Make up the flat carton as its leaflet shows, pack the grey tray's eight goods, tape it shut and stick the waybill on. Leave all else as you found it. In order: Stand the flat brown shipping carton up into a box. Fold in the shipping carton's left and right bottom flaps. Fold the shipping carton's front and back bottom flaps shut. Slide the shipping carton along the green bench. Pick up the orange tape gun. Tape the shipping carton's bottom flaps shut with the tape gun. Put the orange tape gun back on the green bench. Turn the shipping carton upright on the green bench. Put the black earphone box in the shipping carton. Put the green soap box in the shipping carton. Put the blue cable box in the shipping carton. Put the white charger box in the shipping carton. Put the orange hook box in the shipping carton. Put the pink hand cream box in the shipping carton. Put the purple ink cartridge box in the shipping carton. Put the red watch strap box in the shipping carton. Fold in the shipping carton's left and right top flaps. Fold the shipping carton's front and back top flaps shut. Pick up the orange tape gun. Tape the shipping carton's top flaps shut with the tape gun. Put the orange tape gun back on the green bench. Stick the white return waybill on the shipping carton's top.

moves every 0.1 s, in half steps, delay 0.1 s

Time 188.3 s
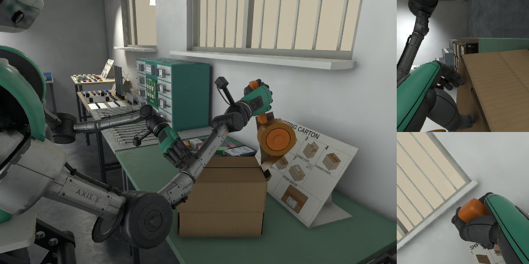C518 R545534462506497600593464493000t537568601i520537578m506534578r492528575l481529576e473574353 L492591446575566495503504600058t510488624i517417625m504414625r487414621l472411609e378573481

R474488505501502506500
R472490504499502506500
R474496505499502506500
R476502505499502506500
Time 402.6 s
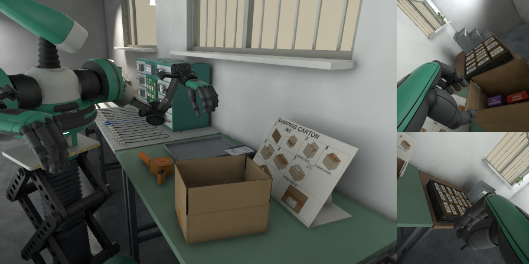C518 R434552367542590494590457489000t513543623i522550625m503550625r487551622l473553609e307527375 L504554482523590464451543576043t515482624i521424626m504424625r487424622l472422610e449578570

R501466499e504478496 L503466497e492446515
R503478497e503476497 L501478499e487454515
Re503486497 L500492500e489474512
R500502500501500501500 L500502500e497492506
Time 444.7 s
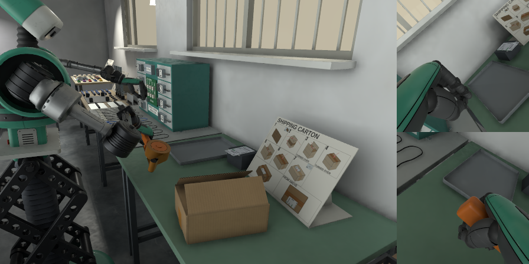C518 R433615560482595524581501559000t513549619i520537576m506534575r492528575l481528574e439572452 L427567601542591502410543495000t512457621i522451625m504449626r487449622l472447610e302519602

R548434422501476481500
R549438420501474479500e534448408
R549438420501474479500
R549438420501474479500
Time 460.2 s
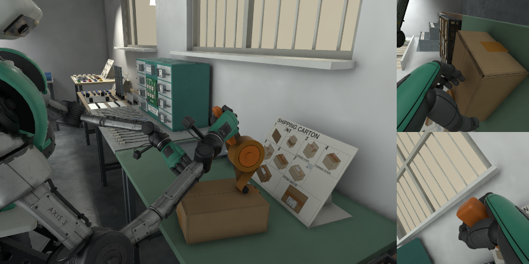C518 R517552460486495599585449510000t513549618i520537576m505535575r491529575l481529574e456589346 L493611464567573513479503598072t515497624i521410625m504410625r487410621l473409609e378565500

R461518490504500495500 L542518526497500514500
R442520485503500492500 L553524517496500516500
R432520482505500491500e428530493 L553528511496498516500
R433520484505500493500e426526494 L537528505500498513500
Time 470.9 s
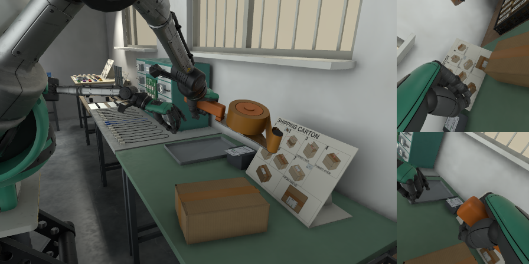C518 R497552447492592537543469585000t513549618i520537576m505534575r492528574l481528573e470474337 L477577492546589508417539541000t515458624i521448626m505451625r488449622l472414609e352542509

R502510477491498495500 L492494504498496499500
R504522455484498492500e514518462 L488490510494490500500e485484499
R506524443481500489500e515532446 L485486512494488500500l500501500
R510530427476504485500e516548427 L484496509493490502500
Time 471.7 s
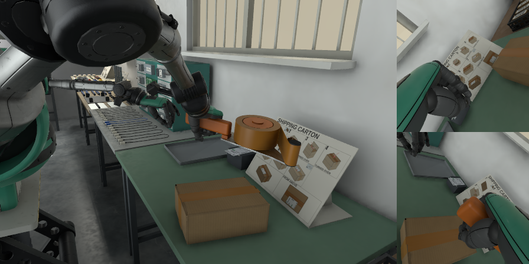C518 R501563423500598521538480590000t513549618i520537576m505534576r492528574l481528573e476489315 L471571497544589505412542523000t515458624i521448626m505451625r488449622l472415609e346535508

R515518395494494487500e469612382 L473476522487478502500
R520502399501494485500e449616390 L474474525487480502500
R534474406509496486500e436604406 L475474523487480502500
R542454420514498486500 L476476519487480500500
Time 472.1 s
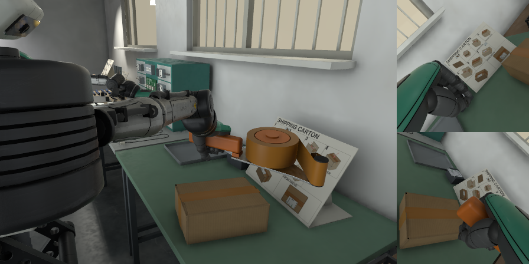C518 R506566400507597522534477591000t513549618i520537576m505534576r492528574l481528573e470513290 L466566502543590503410543504000t515458624i521448626m505451625r488449622l472415609e340528507

R530464452509498488500 L483484511494488500500
R512482485 L494494504497496501500
hold
L501502504
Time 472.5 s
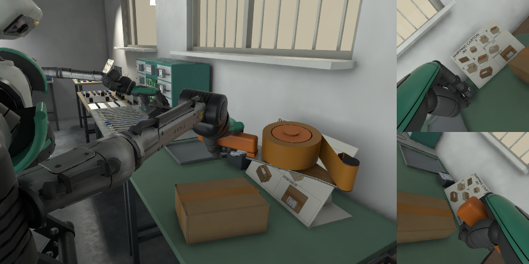C518 R512561391511595528533470589000t513549618i520537576m505534576r492528574l481528573e461524281 L463563503542591502410542495000t515458624i521448626m505451625r488449622l472415609e337524505

hold
hold
hold
R499494497499500497500
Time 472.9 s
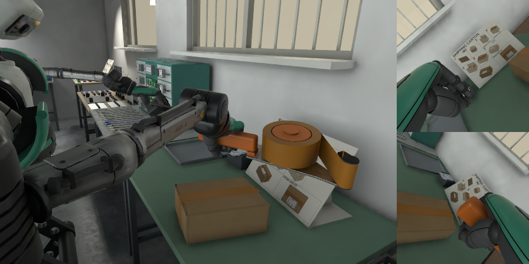C518 R512560392511595528533470590000t513549618i520537576m505534576r492528574l481528573e462524281 L463563504542591502410542495000t515458624i521448626m505451625r488449622l472415609e337524505

L498500499
hold
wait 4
R501496498
hold
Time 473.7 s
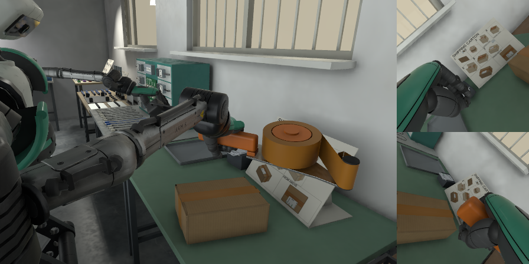C518 R512560392510595528533470590000t513549618i520537576m505534576r492528574l481528573e461524281 L463563504542591502410542495000t515458624i521448626m505451625r488449622l472415609e337524505

Re499504497
hold
Re501502498
Re500498500
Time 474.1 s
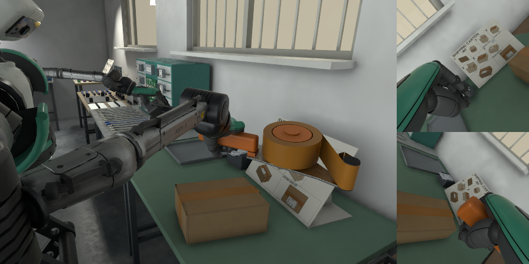C518 R512560391510595528533470590000t513549618i520537576m505534576r492528574l481528573e461524281 L463563504542591502410542495000t515458624i521448626m505451625r488449622l472415609e337524505

Re500498500
Re500500500
Re500500500
Re500500500
Re500498500
Re500498500
Re500500500
Re500500500
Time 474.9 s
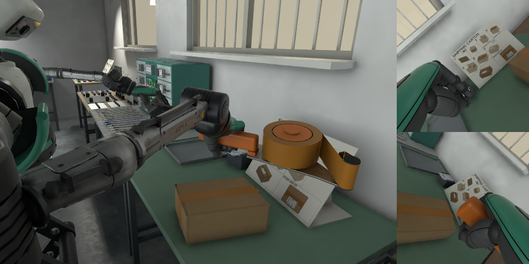C518 R512560391510595528533470590000t513549618i520537576m505534576r492528574l481528573e461524281 L463563504542591502410542495000t515458624i521448626m505451625r488449622l472415609e337524505

Re500500500
Re500498500
R498496499e500498500
R497496501498498495500e500498500
Re502500501
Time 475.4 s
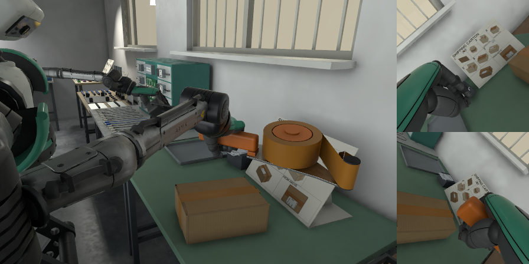C518 R512560391510595528533470590000t513549618i520537576m505534576r492528574l481528573e461524281 L463563504542591502410542495000t515458624i521448626m505451625r488449622l472415609e337524505

R497498501497500497500e502500501
R500496500497500497500e500500500
R500496500e500498500
R497496501e506606513
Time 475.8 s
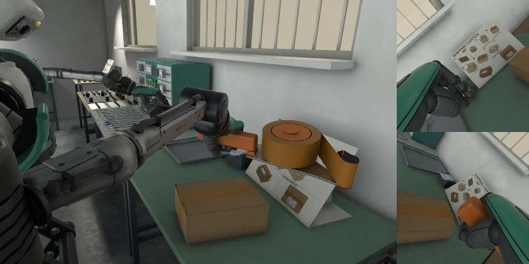C518 R512560392511595528532470590000t513549618i520537576m505534576r492528574l481528573e462524281 L463563504542591502410542495000t515458624i521448626m505451625r488449622l472415609e337524505

Re504562506
R497496501e508658524 Le500496500
Re502652524
hold
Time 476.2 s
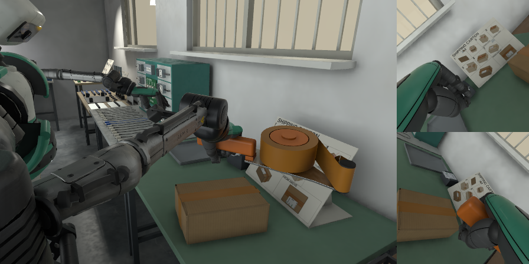C518 R510563393510596526530473591000t513549618i520537576m505534576r492528575l481528574e463527282 L463564503542591502409542495000t515458624i521448626m505451625r488449622l472415609e337525505

L496506499
hold
hold
R541468434
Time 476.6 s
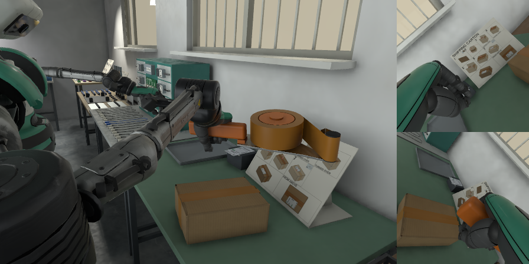C518 R506559400511596525521474594000t513549618i520537576m505534576r492528574l481528573e468531287 L463563504542591502410542495000t515458624i521448626m505451625r488449622l472415609e337523505

R541440430
R536450430506524502500
R526490448506518502500
R516536468506512500500e464544487
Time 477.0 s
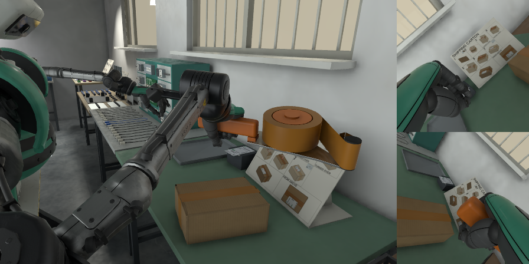C518 R512553391510595529534469589000t513549618i520537576m505534576r492528574l481528573e463542285 L463563504542591502410542495000t515458624i521448626m505451625r488449622l472415609e337523505

R516558474506512500500e460576498
R511542481504510499500e468550499
hold
R498494499
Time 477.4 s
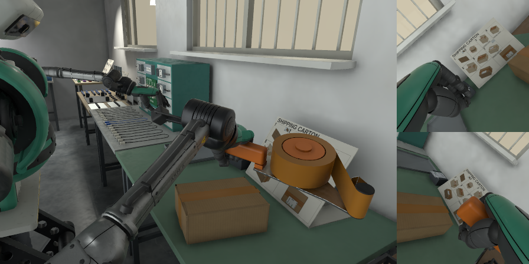C518 R516563384510594534543465583000t513549618i520537576m505534576r492528574l481528573e456553283 L463563504542591502410542495000t515458624i521448626m505451625r488449622l472415609e337523505

hold
R498496499495500496500
hold
B500502501
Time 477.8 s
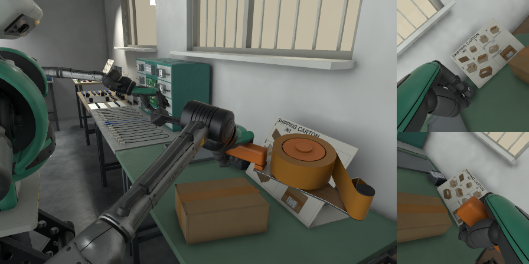C518 R516562384510594533543466584000t513549618i520537576m505534576r492528574l481528573e456553283 L463563504542591502410542495000t515458624i521448626m505451625r488449622l472415609e337523505

B501508502
B502516503
B504525505
B505533507
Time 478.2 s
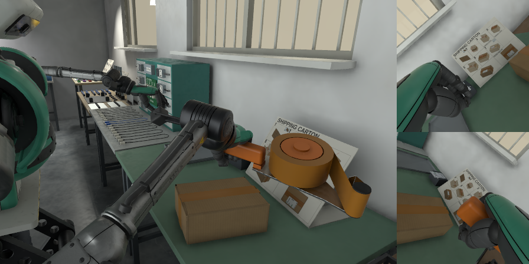C518 R515562387510594534542465584000t513549618i520537576m505534576r492528574l481528573e455553287 L462563506542591503409542495000t515458624i521448626m505451625r488449622l472415609e335523508

B505540508
R498496506 B506546509
B507552510
B508556511
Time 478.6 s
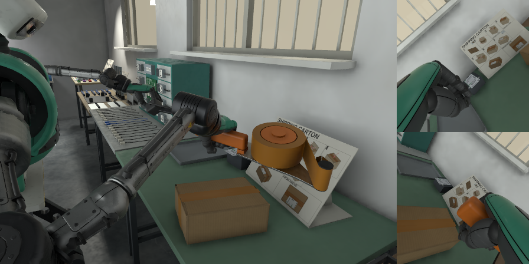C518 R509562407509594534540466585000t513549618i520537576m505534576r492528574l481528573e451553304 L453563524542591504410542493000t515458624i521448626m505451625r488449622l472415609e326523523

B508559512
B508562513
B508563513
B508561513
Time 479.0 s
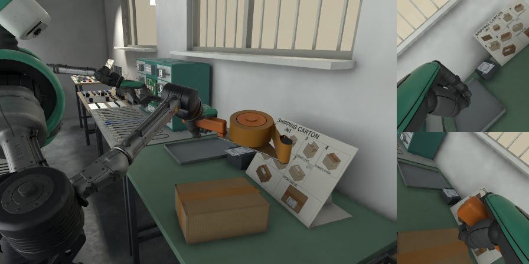C518 R499562435508594534537466586000t513549618i520537576m505534576r492528574l481528573e445553331 L439563551542591505410542490000t515458624i521448626m505451625r488449622l472415609e312523544

B508559512
B507556511
B507552510
B506547510
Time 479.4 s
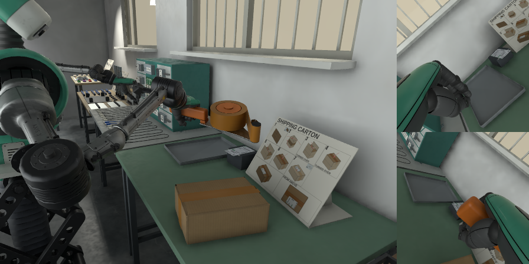C518 R487562464507594534534466588000t513549618i520537576m505534576r492528574l481528573e438553357 L423563577542591506410542486000t515458624i521448626m505451625r488449622l472415609e297523566

B505540509
B504533507
B504525505
B503516503
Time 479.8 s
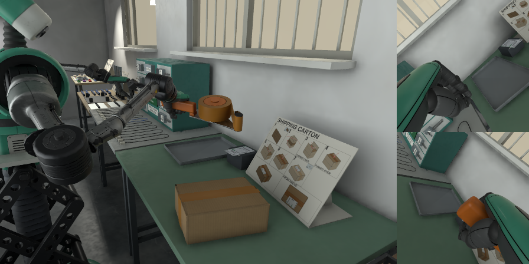C518 R479562484506594534532466589000t513549618i520537576m505534576r492528574l481528573e433553375 L411564595542591507411542484000t515458624i521448626m505451625r488449622l472415609e286523580

B501507501
hold
hold
hold
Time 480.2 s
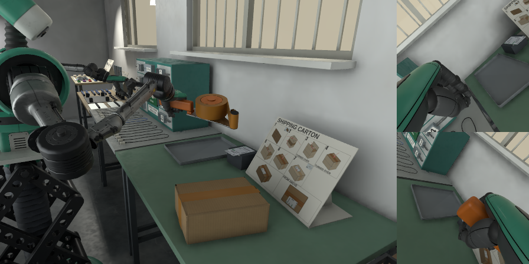C518 R477562488506594534531466589000t513549618i520537576m505534576r492528574l481528573e431552379 L409564599542591508411542483000t515458624i521448626m505451625r488449622l472415609e284523584

hold
hold
hold
hold
